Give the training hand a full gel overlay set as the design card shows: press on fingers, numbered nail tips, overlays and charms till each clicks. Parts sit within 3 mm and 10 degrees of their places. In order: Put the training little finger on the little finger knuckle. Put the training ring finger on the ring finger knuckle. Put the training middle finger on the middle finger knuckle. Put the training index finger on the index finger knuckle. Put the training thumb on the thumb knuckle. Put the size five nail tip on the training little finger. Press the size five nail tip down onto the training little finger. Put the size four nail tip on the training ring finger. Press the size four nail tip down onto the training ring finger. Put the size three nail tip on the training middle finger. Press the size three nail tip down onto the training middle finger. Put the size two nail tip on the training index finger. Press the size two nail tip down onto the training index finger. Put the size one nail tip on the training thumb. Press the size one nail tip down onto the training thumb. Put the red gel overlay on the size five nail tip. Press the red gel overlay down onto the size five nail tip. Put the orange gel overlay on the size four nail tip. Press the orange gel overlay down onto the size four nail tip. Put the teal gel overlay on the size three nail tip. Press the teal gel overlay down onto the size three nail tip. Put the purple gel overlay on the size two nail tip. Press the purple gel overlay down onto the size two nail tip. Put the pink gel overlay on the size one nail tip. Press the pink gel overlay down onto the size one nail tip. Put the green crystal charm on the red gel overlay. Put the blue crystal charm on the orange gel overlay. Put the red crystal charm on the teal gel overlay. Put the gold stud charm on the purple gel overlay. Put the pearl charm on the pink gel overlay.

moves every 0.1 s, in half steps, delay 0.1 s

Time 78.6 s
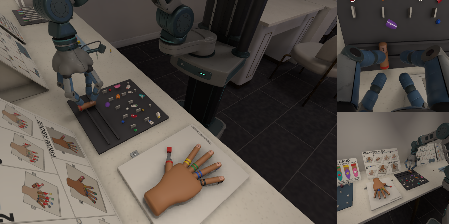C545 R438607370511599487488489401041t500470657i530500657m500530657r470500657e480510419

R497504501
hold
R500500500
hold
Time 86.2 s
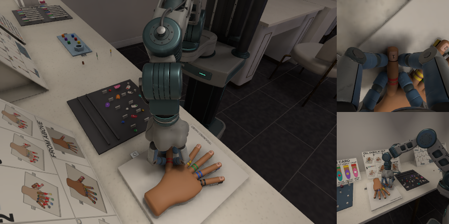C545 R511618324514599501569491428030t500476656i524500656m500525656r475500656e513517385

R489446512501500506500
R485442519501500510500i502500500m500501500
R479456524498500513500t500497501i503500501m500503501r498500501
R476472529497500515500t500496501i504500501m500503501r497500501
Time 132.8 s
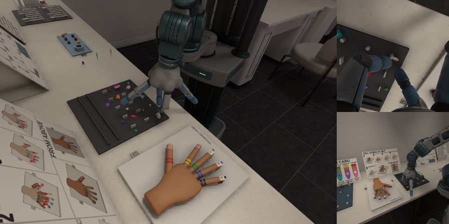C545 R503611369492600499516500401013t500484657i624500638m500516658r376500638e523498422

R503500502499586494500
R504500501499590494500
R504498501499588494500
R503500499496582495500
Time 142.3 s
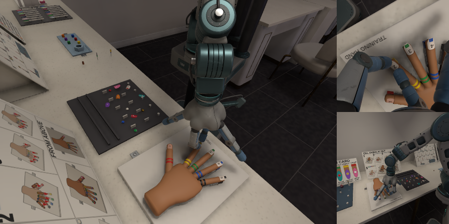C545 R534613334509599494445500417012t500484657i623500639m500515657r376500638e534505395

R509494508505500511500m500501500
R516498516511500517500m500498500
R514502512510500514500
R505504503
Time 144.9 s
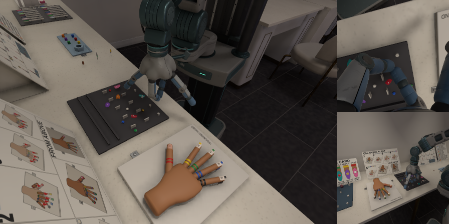C545 R498605376506600497467499406000t500491654i617500644m500506653r383500644e523498427

R411504590502484497500t500500501i493500505m500500501r507500505
R416508586501486496500t500494503i509500493m500507504r491500493
R423510579499486497500t500496502i507500495m500505503r493500495
R434512569501488498500t500496502i511500491m500507503r489500491
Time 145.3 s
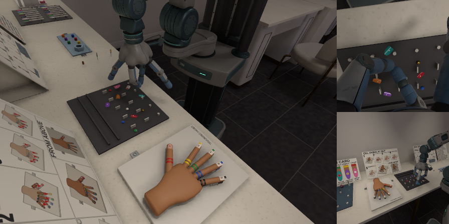C545 R480607394509600497478500402002t500489656i616500645m500509655r384500645e515498437

R446512555501490498500m500504502
R461514541501494498500
R474516528500496500500
R484514516
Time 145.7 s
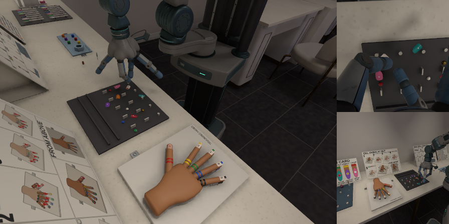C545 R470609405511599498485500401009t500486657i624500638m500514657r376500638e507498440

hold
hold
hold
hold
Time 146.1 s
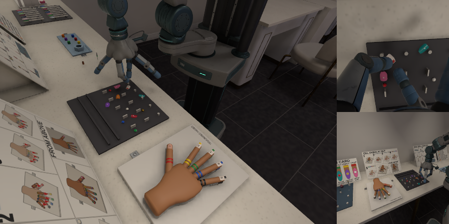C545 R469611406511599498485500401009t500486657i624500638m500514657r376500638e505498440

R500518500
R500536500500504500500
R500540500
R500532500
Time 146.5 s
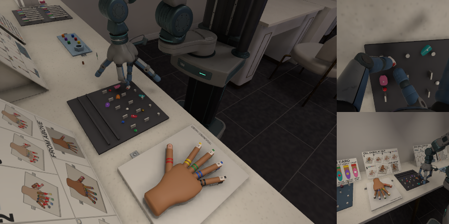C545 R469616406511599498484500401009t500486657i624500638m500514657r376500638e502499438

R500522500
R500514500
hold
hold
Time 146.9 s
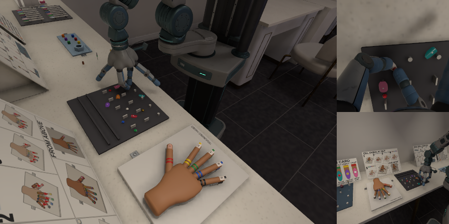C545 R469620406511599498483500401008t500487657i624500638m500514657r376500638e499499435

hold
Rt500504500m500495500
hold
Rt500504500m500495500
Rt500501499m500497498
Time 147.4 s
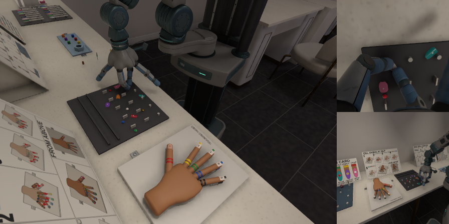C545 R469620406511599498483500401005t500489658i624500638m500512658r376500638e499499435

Rt500502498i497500503m500496497r503500503
Ri496500503
Ri495500504r505500504
Ri495500504r506500505
R500490500r506500505
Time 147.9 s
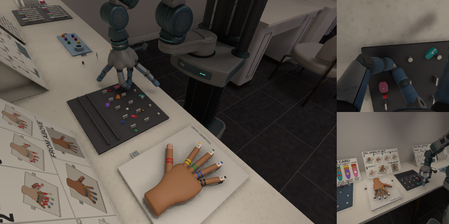C545 R469620406511599498483500401005t500488657i620500641m500512658r379500641e499499435

R500470500
R506452492500512500500i497500502r503500502
R515442474500530500500
R527446453500552500500
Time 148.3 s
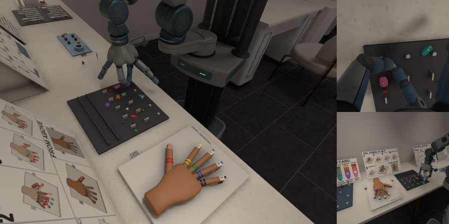C545 R469614406510599498480500402005t500488657i617500644m500512658r385500645e503498438

R534456438501568498500
R541466431501580498500
R542474427500584500500
R543482428500584500500
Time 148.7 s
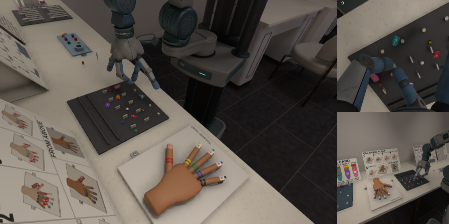C545 R475604394508599494439500421005t500488657i615500645m500512658r386500646e514498437

R542486430500584500500
R543488428498584499500
R542490427498584499500
R542494427500584500500
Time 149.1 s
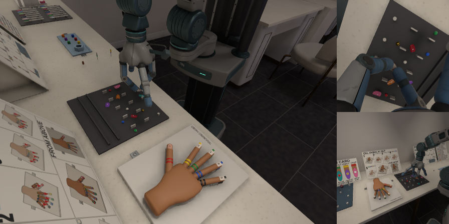C545 R484601379503599490404500471005t500488657i615500645m500512658r386500646e523498430

R542496427500584500500
R544498426499586502500
R543498428499586502500
R543500428500584500500
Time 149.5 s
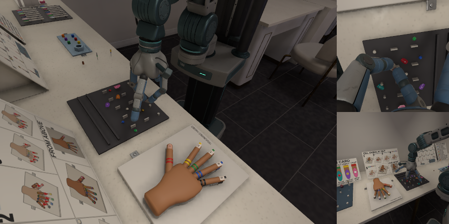C545 R493600363497600491405500532005t500488657i615500645m500512658r386500646e530498421

R542504427500584500500
R541506428499582502500
R541508431499580502500
R538510436497574501500
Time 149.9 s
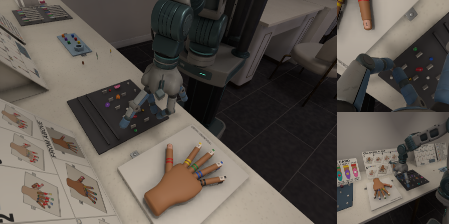C545 R501601348492600495441500580005t500488657i615500645m500512658r386500646e535500408

R532514442497566501500
R529518450499558502500
R524524456500550500500
R518530469500534500500
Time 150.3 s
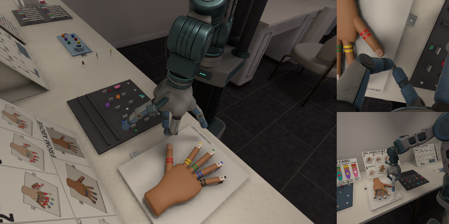C545 R508604336490599499486500599005t500488657i615500645m500512658r386500646e538505396

R507536486499516502500
R502536497497504501500
R502528501
R499516502
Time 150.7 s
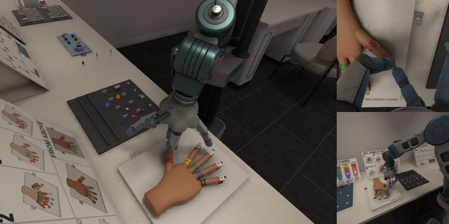C545 R511611332490599501502500600005t500488657i615500645m500512658r386500646e538508389

R499506502500500500500
hold
hold
Rt500502499i501500500m500496498r499500500
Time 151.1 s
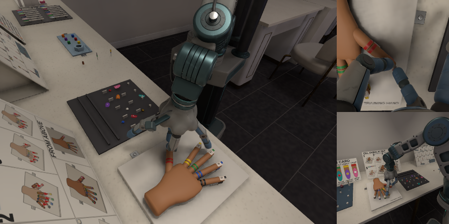C545 R511613332490599500502500600005t500488657i615500645m500512658r386500646e538509389

Rt500499500i503500498m500499499r495500497
Rt500497501i506500496m500502500r492500494
Rt500496501i508500494m500503500r492500493
Rt500496501m500504501
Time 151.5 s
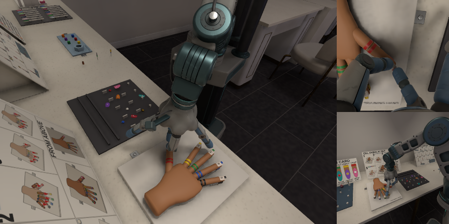C545 R511613332490599500502500600006t500488657i619500642m500513657r380500642e538509389

Rt500495501m500502500
R499498497
R499494497t500495502
R499494497t500495502
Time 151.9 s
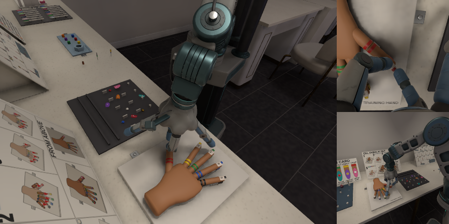C545 R511612332490599500502500600012t500485657i624500639m500515657r376500638e538509389

R499496502t500499500
Rt500502499
hold
R500500500
R502500501499500497500
